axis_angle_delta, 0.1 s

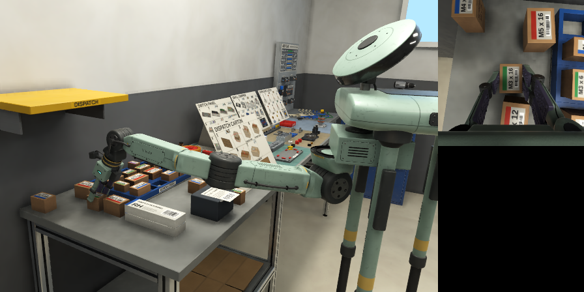R 1006 64 53, 46 -11 -88, -23 -97 0, 41. Base. Camera 381 1099 553, 18 -95 -26, -98 -19 4

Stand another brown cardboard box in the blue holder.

position: 0.0 0.0 0.8; rotation: -0.80 -0.02 -0.60 0.1; gripper: 3.3
base: 0.0 0.0 0.0
